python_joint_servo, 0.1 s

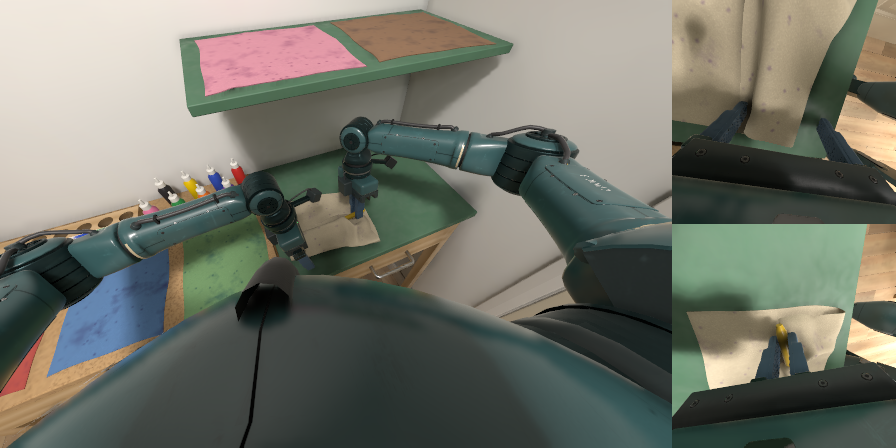R joints 71 32 -85 84 83 -91 -55, 463 -158 832, -20 -1 -98, -94 -28 19, 13. L joints 60 24 -82 102 66 -79 -4, 393 2 818, -1 -22 -98, -99 -17 4, 98. Torso joints 391. Base. Head -13 54. Camera 100 -16 1309, 57 -13 -81, -22 -97 0
right.servo_j([1.233, 0.566, -1.482, 1.473, 1.449, -1.583, -0.958])
right.gripper.move(0.013)
left.servo_j([1.050, 0.411, -1.426, 1.778, 1.153, -1.384, -0.078])
left.gripper.move(0.098)
torso.move(0.391)
base.move(0.000, 0.000, 0.000)
head.move(-0.226, 0.945)

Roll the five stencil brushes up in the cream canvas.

right.servo_j([1.233, 0.575, -1.480, 1.468, 1.450, -1.584, -0.973])
right.gripper.move(0.009)
left.servo_j([1.047, 0.410, -1.426, 1.771, 1.159, -1.383, -0.082])
